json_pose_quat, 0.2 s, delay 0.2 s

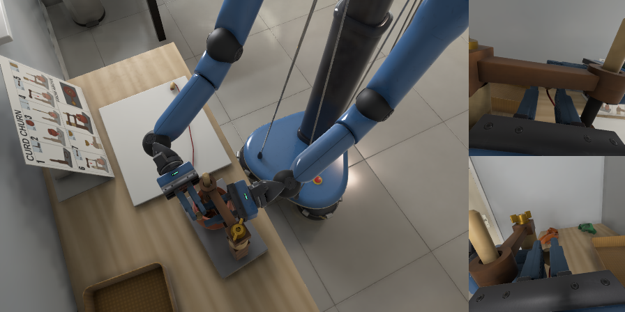R 697 -9 258, 36 93 0, 93 -36 0, 16. L 685 6 225, 86 -51 0, -51 -86 0, 30. Base. Camera 822 215 1054, -34 -28 -90, -61 80 -2
{"right": {"position": [0.697, -0.009, 0.258], "rotation": [0.401, -0.581, -0.401, -0.584], "gripper": 0.016}, "left": {"position": [0.685, 0.006, 0.225], "rotation": [0.189, 0.681, -0.187, 0.682], "gripper": 0.030}, "base": [0.000, 0.000, 0.000]}

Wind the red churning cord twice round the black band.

{"right": {"gripper": 0.000}, "left": {"position": [0.695, -0.001, 0.225]}}
